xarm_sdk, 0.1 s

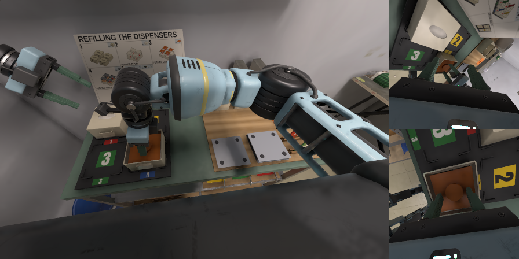R 413 126 928, -1 20 -98, 100 1 -1, 56. L 544 293 1042, 0 -64 -77, 42 -70 58, 70. Base. Head -8 55. Camera 184 -10 1303, 57 -8 -82, -14 -99 0
right.set_servo_cartesian([413.0, 126.4, 927.7, -179.6, -11.8, 90.2])
right.set_gripper_position(431)
left.set_servo_cartesian([543.8, 292.5, 1041.7, 142.7, 15.8, 19.4])
left.set_gripper_position(537)
base.move(0.0, 0.0, 0.0)
head.move(-7.9, 54.9)

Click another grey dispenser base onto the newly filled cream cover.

right.set_servo_cartesian([410.9, 104.9, 946.3, -180.6, -11.8, 95.5])
right.set_gripper_position(241)
left.set_servo_cartesian([536.2, 274.6, 1035.5, 142.5, 15.0, 18.3])
left.set_gripper_position(238)
base.move(0.0, 0.1, 0.0)
